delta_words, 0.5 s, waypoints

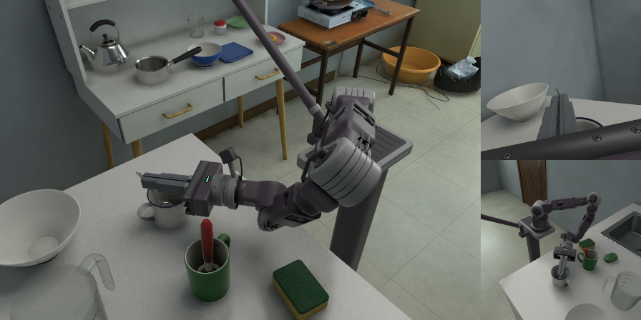R -194 558 586, -97 5 24, 24 0 97, 2. Camera 669, -1 65 76, 100 1 0

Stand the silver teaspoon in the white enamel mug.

R down 7 tipaway 0 open 34
